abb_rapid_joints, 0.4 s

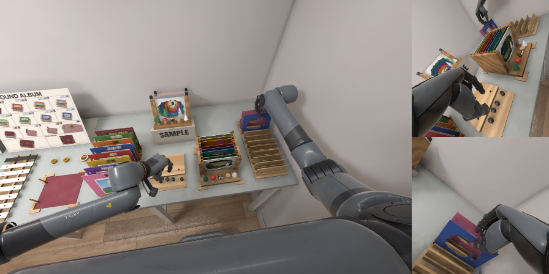R joints 26 28 -9 68 28 -55 5, 681 -372 150, -1 0 -100, 100 1 -1, 13, tips 17 32 123, 25 62 124, 6 61 124, -13 41 67. L joints 15 65 -66 126 8 -42 51, 407 121 138, 0 -1 -100, -82 57 0, 12, tips 17 -26 123, 25 -67 124, 6 -43 74, -13 -40 66. Torso joints 832. Base. Head -8 55. Camera 122 -11 776, 57 -8 -82, -14 -99 0
T_ROB_R: MoveAbsJ [26.1,27.9,-9.1,67.9,27.5,-54.8,5.0], vmax, fine, tool0;
T_ROB_R: g_MoveTo 12.8;
T_ROB_R: Set_thumb [16.7,32.3,123.5];
T_ROB_R: Set_index [24.8,61.6,124.3];
T_ROB_R: Set_middle [5.6,61.5,124.3];
T_ROB_R: Set_ring [-13.1,40.5,66.8];
T_ROB_L: MoveAbsJ [15.1,64.9,-66.4,126.2,8.4,-42.0,51.0], vmax, fine, tool0;
T_ROB_L: g_MoveTo 12.4;
T_ROB_L: Set_thumb [16.9,-26.1,123.3];
T_ROB_L: Set_index [25.3,-66.6,124.3];
T_ROB_L: Set_middle [5.6,-43.4,74.5];
T_ROB_L: Set_ring [-13.1,-40.2,66.3];
Set_torso [832.2];
Set_base [0.0,0.0,0.0];
Set_head [-7.9,55.0];

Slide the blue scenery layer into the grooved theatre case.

T_ROB_R: MoveAbsJ [25.1,27.2,-9.5,66.5,26.8,-51.8,4.8], vmax, fine, tool0;
T_ROB_R: g_MoveTo 12.2;
T_ROB_R: Set_thumb [16.9,32.1,123.0];
T_ROB_R: Set_index [25.3,61.0,124.3];
T_ROB_R: Set_middle [5.6,61.0,124.5];
T_ROB_R: Set_ring [-13.2,40.5,66.8];
T_ROB_L: MoveAbsJ [15.1,64.9,-66.4,126.2,8.5,-42.0,50.9], vmax, fine, tool0;
T_ROB_L: Set_thumb [17.1,-26.2,123.3];
T_ROB_L: Set_middle [5.6,-43.4,74.6];
T_ROB_L: Set_ring [-13.3,-40.0,65.6];
